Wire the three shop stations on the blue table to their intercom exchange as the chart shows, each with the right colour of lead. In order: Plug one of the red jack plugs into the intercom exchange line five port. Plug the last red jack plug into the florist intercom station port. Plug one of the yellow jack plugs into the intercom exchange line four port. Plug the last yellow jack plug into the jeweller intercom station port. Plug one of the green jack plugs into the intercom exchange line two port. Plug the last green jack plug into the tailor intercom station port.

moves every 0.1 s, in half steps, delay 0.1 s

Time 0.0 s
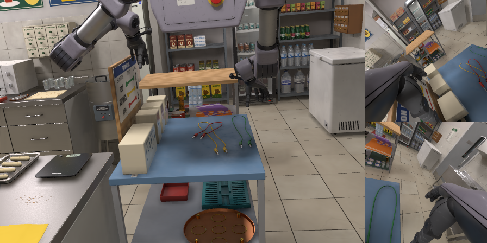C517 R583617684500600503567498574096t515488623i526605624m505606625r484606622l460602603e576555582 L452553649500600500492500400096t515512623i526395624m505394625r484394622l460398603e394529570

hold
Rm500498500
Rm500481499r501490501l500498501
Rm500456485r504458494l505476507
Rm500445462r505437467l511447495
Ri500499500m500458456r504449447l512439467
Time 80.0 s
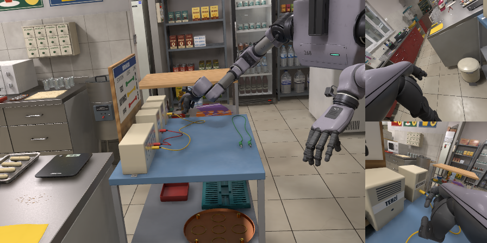C517 R492626688456590502476487596011t516528608i523565609m505544574r489540566l473538559e585565707 L592602476500600500587500549096t515512623i526395624m505394625r484394622l460398603e689578472

R550506402496462498500
R549508403494460499500
R546508410493460497500
R545508416493460497500
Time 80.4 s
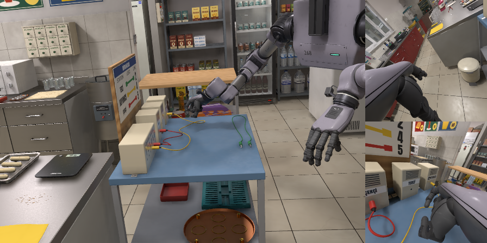C517 R501627671458590489454489588011t516528608i523565609m505544574r489540566l473538559e592569706 L592602476500600500587500549096t515512623i526395624m505394625r484394622l460398603e689578472

R548510416493460497500
R550510419493460497500
R554510424492460496500
R560510425492460496500
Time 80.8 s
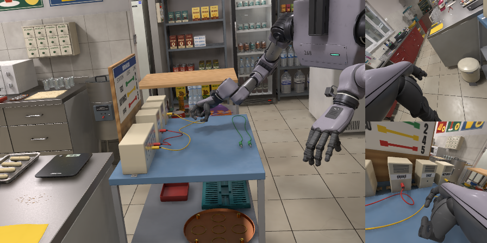C517 R511629654465590475432493573011t516528608i523565609m505544574r489540566l473538559e604576704 L592602476500600500587500549096t515512623i526395624m505394625r484394622l460398603e689578472

R563510430494460495500
R569512431494460495500
R572514436494460495500
R577516442494460492500
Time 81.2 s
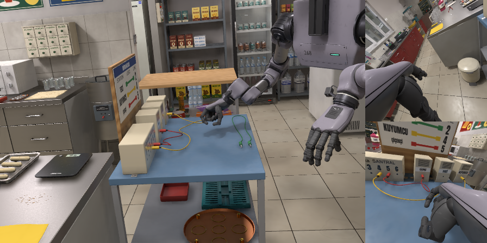C517 R525631639477590463414498551011t516528608i523565609m505544574r489540566l473538559e617581700 L592602476500600500587500549096t515512623i526395624m505394625r484394622l460398603e689578472

R577518450494460492500
R578520454495460494500
R580522457494460495500
R578522461492462496500
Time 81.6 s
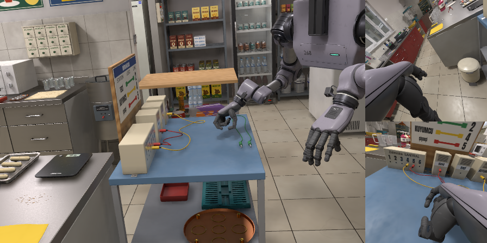C517 R542634629492590457403503526011t516528608i523565609m505544574r489540566l473538559e633583694 L592602476500600500587500549096t515512623i526395624m505394625r484394622l460398603e689578472

R567524477495468496500
R549528492496476498500
R528524502496486498500
R513512505
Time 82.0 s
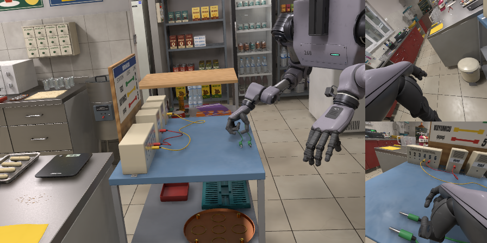C517 R554639625502588453400506506011t516528608i523565609m505544574r489540566l473538559e644580691 L592602476500600500587500549096t515512623i526395624m505394625r484394622l460398603e689578472

hold
hold
hold
hold
R494512485
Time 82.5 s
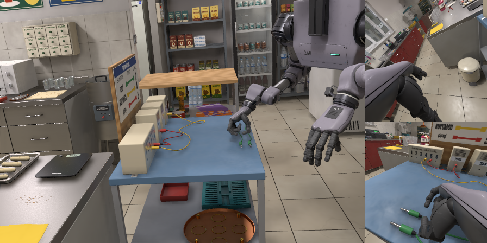C517 R555640625503588452400506504011t516528608i523565609m505544574r489540566l473538559e644578693 L592602476500600500587500549096t515512623i526395624m505394625r484394622l460398603e689578472

R489522468503500500500
R492530461
R495528472
R493524490
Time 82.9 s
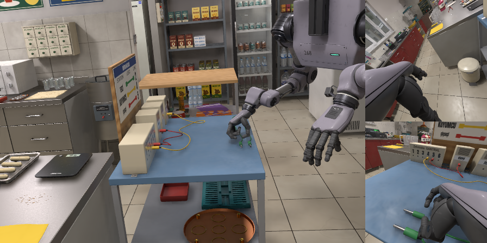C517 R554644620503588453400506505011t516528608i523565609m505544574r489540566l473538559e648587681 L592602476500600500587500549096t515512623i526395624m505394625r484394622l460398603e689578472

R490516500
R491512501
R491508501
R493508500
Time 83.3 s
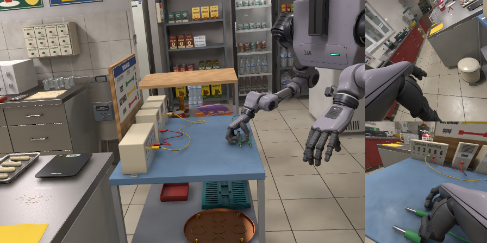C517 R552648619503588454400506504011t516529608i523565609m505544574r489540566l473538559e647590677 L592602476500600500587500549096t515512623i526395624m505394625r484394622l460398603e689578472

R494510499
R497506500
hold
hold
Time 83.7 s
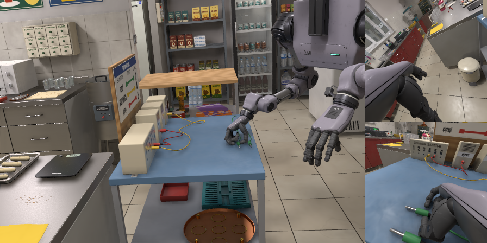C517 R551649619503588453400506505011t516529608i523565609m505544574r489540566l473538559e646591677 L592602476500600500587500549096t515512623i526395624m505394625r484394622l460398603e689578472

Rt499502500i500497500
Rt499504500i499495500
hold
Ri499495500
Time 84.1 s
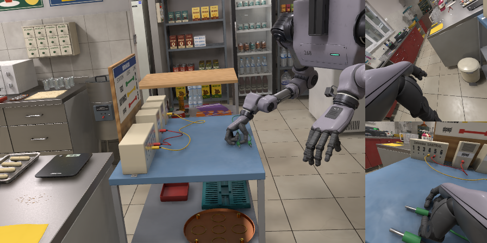C517 R551649619503588453400506505008t516530608i522562609m505544574r489540566l473538559e646591677 L592602476500600500587500549096t515512623i526395624m505394625r484394622l460398603e689578472

Rt499502501i499495500
Ri499495500
Rt500499500i500499499
Rt500504498i500496497m500500498r500500498l500500499
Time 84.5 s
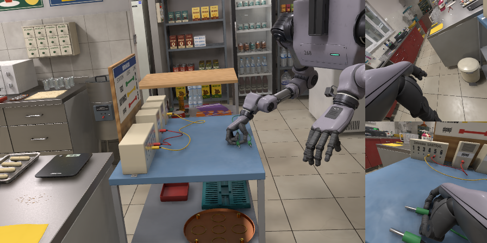C517 R551649619503588453400506505004t516532608i522557610m505544574r489540566l473538559e646591677 L592602476500600500587500549096t515512623i526395624m505394625r484394622l460398603e689578472

Rt501508497i500493495m500500497r500500497l500500497
Rt500508497i499492495m500500497
R500494500t501509497i500491496m500500497r500500497
R500478500t501509497m500500497r500500497l500500498
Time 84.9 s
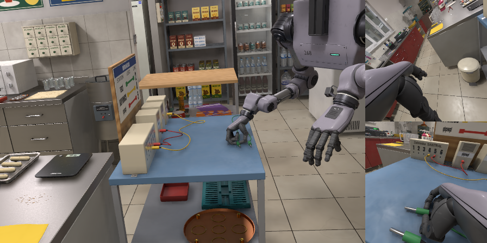C517 R551649619503588453400506505002t516533607i522556609m505544571r489540563l473538557e646591677 L592602476500600500587500549096t515512623i526395624m505394625r484394622l460398603e689578472

R500462500t502508498i500493497m500500497l500500498
R500452500t502504499i500496498m500500497r500500497l500500498
R500454500t502503499i500497499m500500497l500501498
R500460500m500500497r500501497l500501498
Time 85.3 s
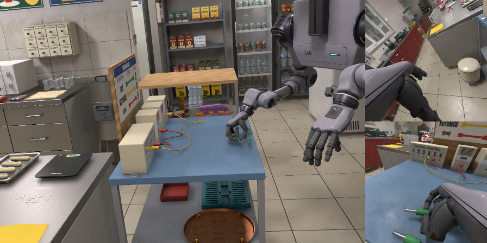C517 R551643619503589454400506505002t515533608i522556609m505544568r489540560l473538555e646589680 L592602476500600500587500549096t515512623i526395624m505394625r484394622l460398603e689578472

R500474500m500500497
R500488500i500496498m500501498r500501499l500501499
Rr500502499l500501499
hold
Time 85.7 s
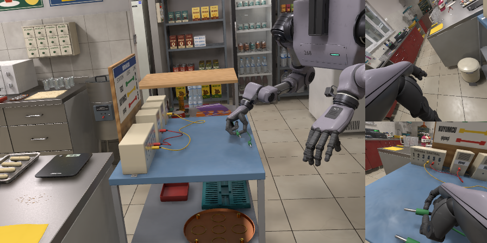C517 R551637619503589454400506505003t515533608i522556610m505544564r488541557l473539553e644587683 L592602476500600500587500549096t515512623i526395624m505394625r484394622l460398603e689578472

hold
R474494494499504498500t502507497i500493496m500500501r500500501
R447488489496510498500t502512495i499490494
R429488480495520496500t502514494i499488493m500500499r500499500
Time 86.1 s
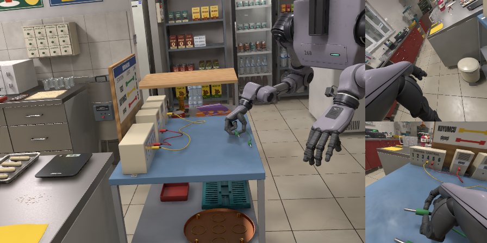C517 R548636618503588453400507506002t515533608i522556609m505545564r488543557l472539552e643588683 L592602476500600500587500549096t515512623i526395624m505394625r484394622l460398603e689578472

R427492474494530492500t502512495i499490494r500500499l500501499
R432498467491538491500t504514494i499487493
R435500468491540491500t505516492i499485490
R442502470494540492500t505519490i499483488
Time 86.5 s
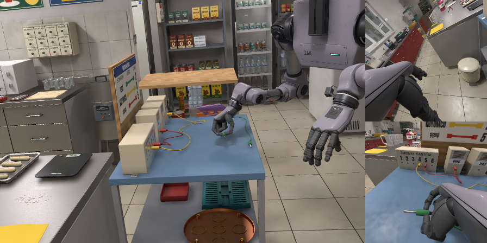C517 R532635612495585448406514530001t514534608i522555609m505545563r488543556l472540551e631603666 L592602476500600500587500549096t515512623i526395624m505394625r484394622l460398603e689578472

R445500471494538492500t506521488i499481486
R445502468493538493500t506523486i498479484
R443502469493538493500t507525484i498477482
R445502471494538492500
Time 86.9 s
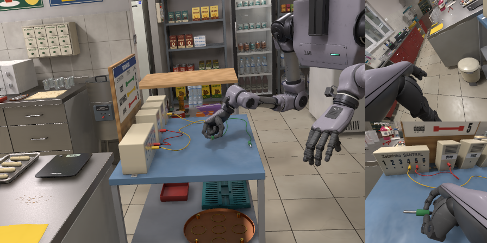C517 R521635606487583446416520551000t513535608i522555609m505545563r488543556l472540551e625609651 L592602476500600500587500549096t515512623i526395624m505394625r484394622l460398603e689578472

R445502471493538490500
R442502468491540491500t509522487i499480485
R442502468493540493500t509524485i498478483
R445502468493538493500t510524484
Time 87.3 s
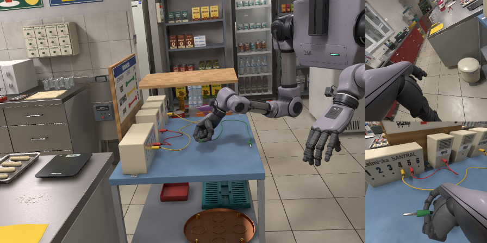C517 R510635600477581446435528570000t512536607i522555609m505545563r488543556l472540551e614612635 L592602476500600500587500549096t515512623i526395624m505394625r484394622l460398603e689578472

R445502468491538491500t509522486i498479484
R443502469491538491500t509522487i498480485r500501499
R443502469494540492500t509517490i499483489m500501499r500501498l500500499
R443502469494540492500t509513493i499487492m500501498l500501499
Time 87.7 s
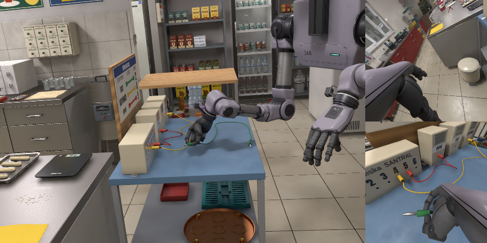C517 R498636594467579449458536583000t512536607i522555609m505545563r488543556l472540551e601611622 L592602476500600500587500549096t515512623i526395624m505394625r484394622l460398603e689578472

R445500468491538491500t508511494i499489493m500501499
R445500468491538491500t507513493i499487492r500500501
R445502468491538491500m500500501l500499501
R448504466493538493500t506517491i499485490
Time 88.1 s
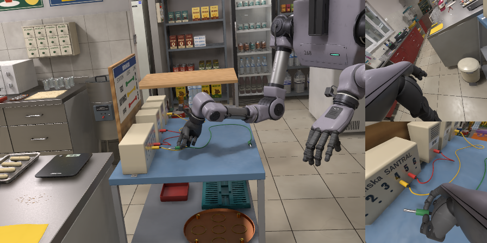C517 R486636587459579455484543589002t515534608i522555610m505546562r488544555l472541550e587607612 L592602476500600500587500549096t515512623i526395624m505394625r484394622l460398603e689578472

R451504466493538490500t506519489i499483488
R457506464493538490500t506522487i499481486
R463506465493536493500t506524486i498479484
R476508470494530495500t507526484i498477482
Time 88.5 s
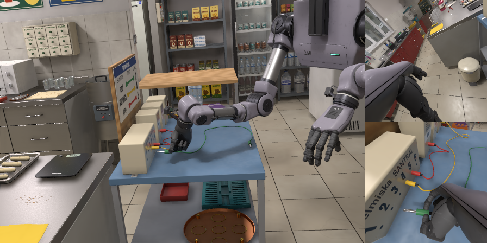C517 R476638580452580462511548587001t515534608i522555609m505546562r488544556l472540551e574599604 L591602476500600500587500549096t515512623i526395624m505394625r484394622l460398603e689578472

R486506478495520496500
R493504487498510497500t507524485i498478483
Rt507520488i499482487m500500499r500500499l500501499
Rt506515492i499486491
